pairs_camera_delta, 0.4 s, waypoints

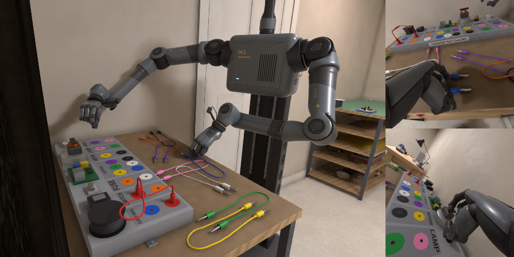R -406 -4 941, 3 97 -24, 8 -24 -97, 9, tips 17 28 108, 26 64 109, 6 44 75, -13 40 67. L 20 105 1024, -29 77 57, 61 -31 73, 9, tips 17 -29 108, 26 -64 109, 6 -44 75, -13 -40 67. Base. Camera 408, 4 -96 -28

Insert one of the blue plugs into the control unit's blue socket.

R: position x=+0 y=+0 z=+0 thumb thumb_x=+0 thumb_y=+0 thumb_z=-1 index index_x=+0 index_y=+0 index_z=+0 middle middle_x=+0 middle_y=+0 middle_z=+0 ring ring_x=+0 ring_y=+0 ring_z=+0 | L: position x=-3 y=+23 z=+10 rotation rx=-0.2 ry=+0.2 rz=+0.0 grip=+1 thumb thumb_x=+0 thumb_y=+0 thumb_z=+0 index index_x=+0 index_y=+0 index_z=+0 middle middle_x=+0 middle_y=-1 middle_z=+1 ring ring_x=+0 ring_y=+0 ring_z=+0 | base forward=+0 left=+0 turn_left=+0.0
